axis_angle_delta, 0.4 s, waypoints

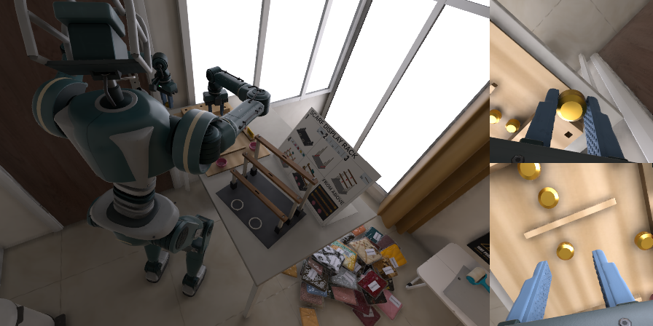R 527 -82 123, -1 -2 -100, 59 -80 1, 45. L 460 140 166, 0 0 -100, 26 97 0, 28. Base. Camera -402 -441 869, 66 13 -74, 28 -96 8

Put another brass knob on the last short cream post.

right position: 3.9 5.5 -5.5; rotation: 0.05 -0.02 1.00 9.3
left position: 0.0 0.0 0.0; rotation: -0.97 0.12 -0.21 0.1; gripper: 0.0
base: 0.0 0.0 0.0
